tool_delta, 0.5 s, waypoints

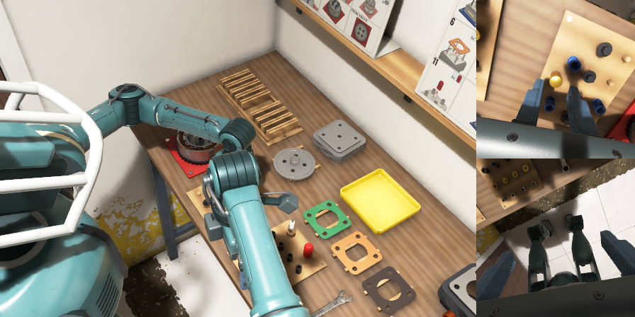R -9 759 454, 0 100 0, 32 0 -95, 110. L -5 986 749, 0 100 1, -64 -1 77, 30. Base. Camera 1047, 0 75 66, 100 0 0

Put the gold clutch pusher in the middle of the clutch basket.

R500500500 L503500524 B500500500
